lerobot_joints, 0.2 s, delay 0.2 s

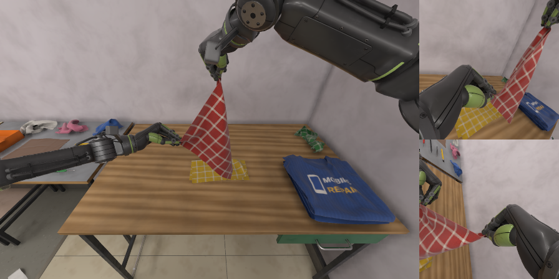R joints 119 23 -81 86 75 -70 12, 572 -22 1286, 51 -18 -84, 62 75 22, 0, tips 11 49 122, 22 49 125, 2 55 129, -12 47 122, -28 49 109. L joints 96 55 -112 95 31 20 117, 560 111 1073, -1 -92 -40, -93 15 -33, 0, tips 13 -45 123, 22 -50 125, 3 -49 126, -12 -47 122, -28 -49 109. Torso joints 420. Base. Head 0 36. Camera 112 1 1404, 81 0 -59, 0 -100 0
{"right_j1.pos": 118.8, "right_j2.pos": 23.1, "right_j3.pos": -81.4, "right_j4.pos": 85.8, "right_j5.pos": 74.7, "right_j6.pos": -69.9, "right_j7.pos": 11.7, "right_grip.pos": 0, "right_thumb_x.pos": 11.2, "right_thumb_y.pos": 49.3, "right_thumb_z.pos": 122.0, "right_index_x.pos": 21.8, "right_index_y.pos": 48.6, "right_index_z.pos": 125.1, "right_middle_x.pos": 2.3, "right_middle_y.pos": 55.0, "right_middle_z.pos": 128.7, "right_ring_x.pos": -12.1, "right_ring_y.pos": 46.6, "right_ring_z.pos": 121.8, "right_little_x.pos": -27.6, "right_little_y.pos": 49.0, "right_little_z.pos": 109.2, "left_j1.pos": 96.2, "left_j2.pos": 55.3, "left_j3.pos": -112.0, "left_j4.pos": 95.1, "left_j5.pos": 31.2, "left_j6.pos": 19.7, "left_j7.pos": 116.7, "left_grip.pos": 0, "left_thumb_x.pos": 12.9, "left_thumb_y.pos": -45.2, "left_thumb_z.pos": 123.3, "left_index_x.pos": 21.7, "left_index_y.pos": -49.6, "left_index_z.pos": 125.5, "left_middle_x.pos": 3.1, "left_middle_y.pos": -48.7, "left_middle_z.pos": 126.1, "left_ring_x.pos": -12.4, "left_ring_y.pos": -47.0, "left_ring_z.pos": 121.8, "left_little_x.pos": -27.6, "left_little_y.pos": -49.0, "left_little_z.pos": 109.5, "t1.pos": 419.7, "forward.pos": 0.0, "left.pos": 0.0, "turn_left.pos": 0.0, "pan.pos": 0.0, "tilt.pos": 36.0}

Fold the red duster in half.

{"right_j1.pos": 118.6, "right_j2.pos": 27.1, "right_j3.pos": -80.7, "right_j4.pos": 88.8, "right_j5.pos": 76.4, "right_j6.pos": -74.5, "right_j7.pos": 20.3, "right_grip.pos": 0, "right_thumb_x.pos": 20.3, "right_thumb_y.pos": 82.2, "right_thumb_z.pos": 101.0, "right_index_x.pos": 17.5, "right_index_y.pos": 25.0, "right_index_z.pos": 112.3, "right_middle_x.pos": 5.0, "right_middle_y.pos": 36.8, "right_middle_z.pos": 118.9, "right_ring_x.pos": -12.1, "right_ring_y.pos": 46.6, "right_ring_z.pos": 121.8, "right_little_x.pos": -27.5, "right_little_y.pos": 49.0, "right_little_z.pos": 109.2, "left_j1.pos": 101.8, "left_j2.pos": 59.2, "left_j3.pos": -111.4, "left_j4.pos": 106.7, "left_j5.pos": 28.3, "left_j6.pos": 2.0, "left_j7.pos": 112.1, "left_grip.pos": 0, "left_thumb_x.pos": 20.5, "left_thumb_y.pos": -82.1, "left_thumb_z.pos": 100.6, "left_index_x.pos": 17.7, "left_index_y.pos": -26.3, "left_index_z.pos": 113.0, "left_middle_x.pos": 5.5, "left_middle_y.pos": -35.1, "left_middle_z.pos": 118.5, "left_ring_x.pos": -12.5, "left_ring_y.pos": -46.9, "left_ring_z.pos": 121.8, "left_little_x.pos": -27.5, "left_little_y.pos": -49.6, "left_little_z.pos": 109.5, "t1.pos": 419.6, "forward.pos": -0.2, "left.pos": 0.0, "turn_left.pos": 0.0, "pan.pos": 0.0, "tilt.pos": 36.1}
